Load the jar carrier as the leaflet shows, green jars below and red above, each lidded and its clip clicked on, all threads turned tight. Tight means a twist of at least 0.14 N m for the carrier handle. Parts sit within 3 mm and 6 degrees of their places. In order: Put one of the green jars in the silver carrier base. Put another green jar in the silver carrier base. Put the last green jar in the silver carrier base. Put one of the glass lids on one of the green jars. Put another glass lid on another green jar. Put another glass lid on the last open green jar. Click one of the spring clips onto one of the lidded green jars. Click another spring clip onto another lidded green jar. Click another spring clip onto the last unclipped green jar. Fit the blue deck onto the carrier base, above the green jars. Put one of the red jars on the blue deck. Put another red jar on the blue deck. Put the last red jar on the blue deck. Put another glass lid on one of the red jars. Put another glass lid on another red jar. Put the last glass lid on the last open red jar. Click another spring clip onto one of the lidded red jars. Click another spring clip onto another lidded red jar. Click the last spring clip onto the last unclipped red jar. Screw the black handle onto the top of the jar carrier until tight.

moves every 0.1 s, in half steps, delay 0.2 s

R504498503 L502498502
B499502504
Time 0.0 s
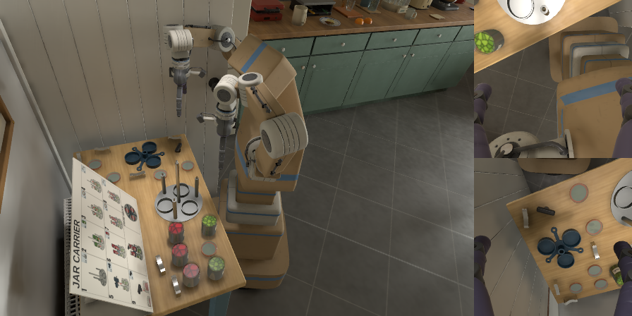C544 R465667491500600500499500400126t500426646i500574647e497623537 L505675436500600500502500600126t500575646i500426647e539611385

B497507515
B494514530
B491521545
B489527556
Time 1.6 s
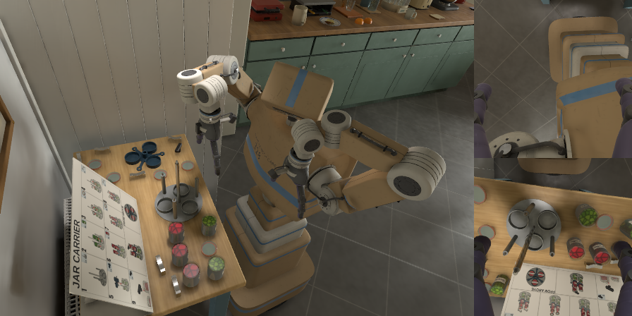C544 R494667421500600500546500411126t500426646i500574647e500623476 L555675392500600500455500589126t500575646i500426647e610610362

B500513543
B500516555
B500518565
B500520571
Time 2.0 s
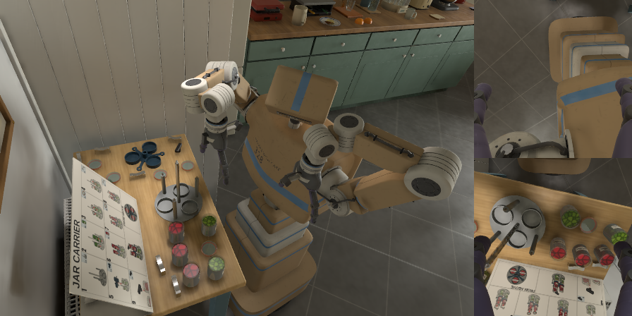C544 R502667407500600500556500417126t500426646i500574647e502623463 L567675385500600500444500583126t500575646i500426647e625611363

B500521572
B499521570
B499520566
B500517557
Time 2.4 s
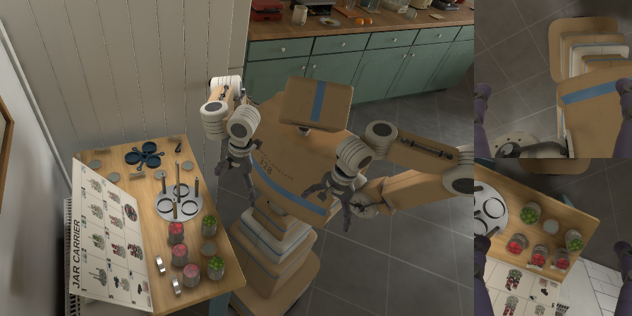C544 R523668383500600501574500433126t500426646i500574647e508623440 L590675378500600500426500567126t500575646i500426647e649611369

B500514546
B500510534
B500505518
hold
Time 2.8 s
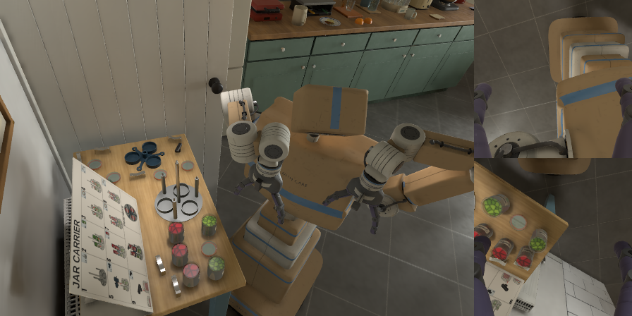C544 R534667374500600500582500442126t500426646i500574647e514623426 L602675376500600500419500558126t500575646i500426647e664610376

hold
hold
hold
hold
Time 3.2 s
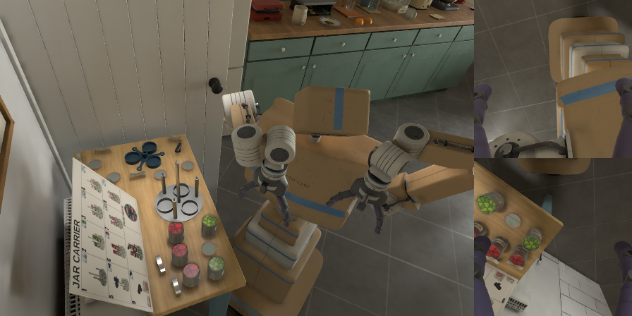C544 R535667373500600500582500443126t500426646i500574647e515623425 L603675377500600500418500557126t500575646i500426647e665611376

R499492504 L499492504
R499480506e500486500 L499480504e501480514
R499468506e502472500 L499470504e502466513
R499458504e502466498 L501460504e499458504
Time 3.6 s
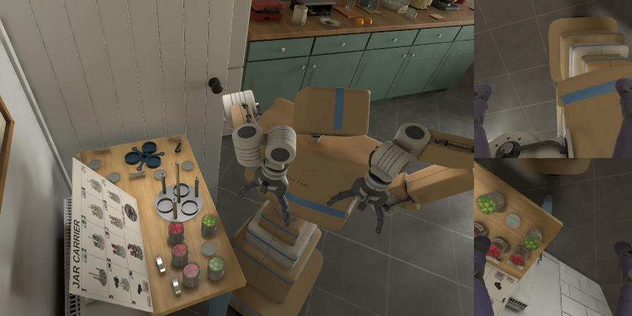C544 R535666373500600500582500443126t500426646i500574647e515622426 L603673376500600500418500557126t500575646i500426647e665609378

R500452502e500464498 L499452504e496456501
R500448502e500462500 L499446504e495454503
R499450504e500462500 L499448504e496456501
R499452504e500462498 L499452504e496456499
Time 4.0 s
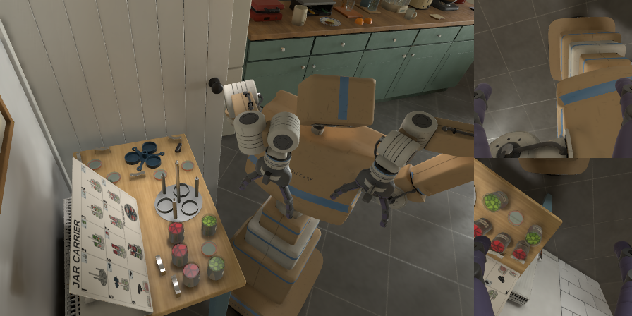C544 R535656373500600500582500443126t500426646i500574647e515613426 L603664377500600500418500557126t500575646i500426647e665600379

R499458504e500464498 L500458502e496458497
R499460504e502464498 L500460502e497458495
R499458504e502464498 L499458504e497458495
R499456504e502462498 L499454504e496456497
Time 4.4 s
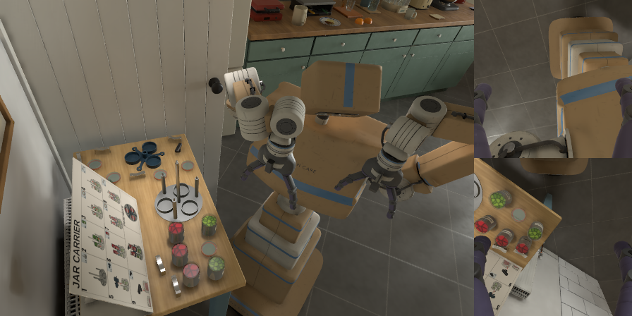C544 R535647373500600500582500443126t500426646i500574647e515604426 L603654377500600501418500557126t500575646i500426647e665591379

R499458504e502460500 L499456504e496458497
R499460504e504458503 L499460504e497458495
R499456504e506456503 L500456502e496458497
R499456504e504458503 L500456502e496458497
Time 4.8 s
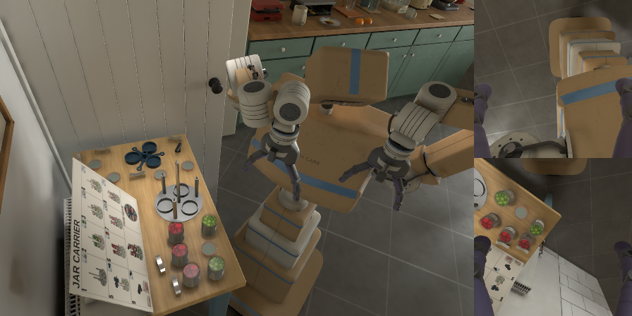C544 R535638373500600500582500443126t500426646i500574647e516595427 L603645377500600500418500557126t500575646i500426647e664581378

R499458504e502458500 L499458504e497458495
R499458504e504458501 L499458504e497458495
R500456502e504458501 L499456504e496458497
R499454504e504456503 L499456504e496458497
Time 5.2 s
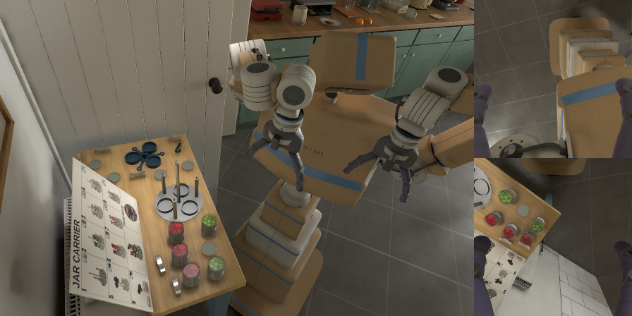C544 R535629373500600500582500443126t500426646i500574647e516585428 L603636376500600500418500557126t500575646i500426647e664572378

R499460504e504458501 L499460504e497458495
R499472504e502462498 L499470504e498462487
R499482504e503476496 L498480502e498476489
hold
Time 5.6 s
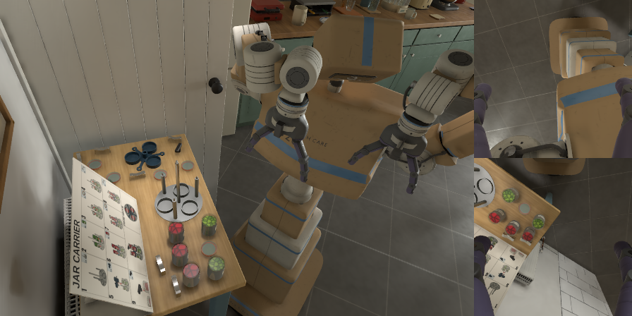C544 R535621373500600500582500443126t500426646i500574647e517576428 L603628377500600500418500557126t500575646i500426647e664563376

L499496504
hold
hold
R499496504
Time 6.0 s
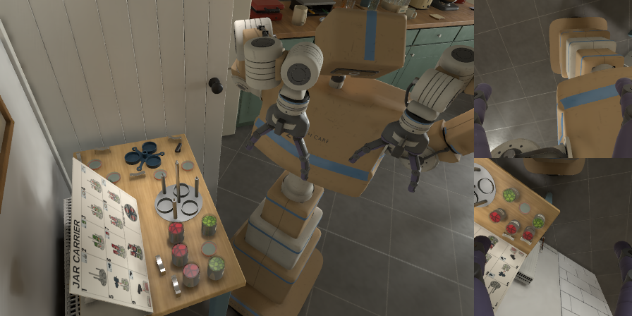C544 R535620373500600500582500443126t500426646i500574647e517575429 L603628376500600500418500557126t500575646i500426647e664562376

hold
L500498498500496500500
L504500487498490502500
L509502471497484506500e515504505
L516504458495476507500e525506509
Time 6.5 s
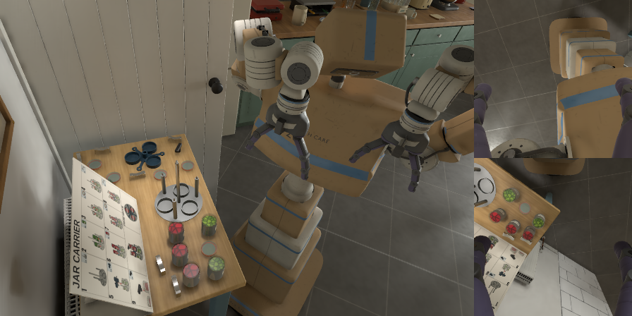C544 R535620373500600500582500443126t500426646i500574647e517575428 L603628375500600500417500555126t500575646i500426647e664563376

L526508446492468509500e529510509
L536512435492460509500e535514510
L547516429494456509500e539518511
L562522426492452509500e543520512
